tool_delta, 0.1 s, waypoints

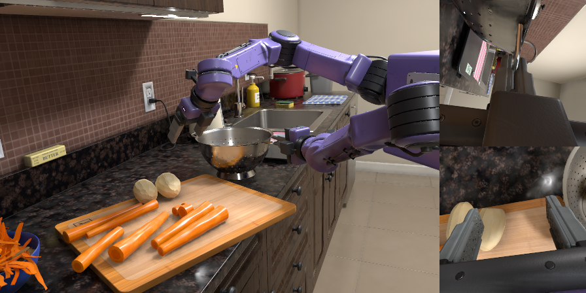R -105 229 980, -43 75 50, 76 0 65, 76. L 153 280 1048, -39 5 92, -6 -100 3, 6. Camera 402, -2 27 96, 100 6 0

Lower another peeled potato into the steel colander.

R475464516491499518500 L500500500500501500499
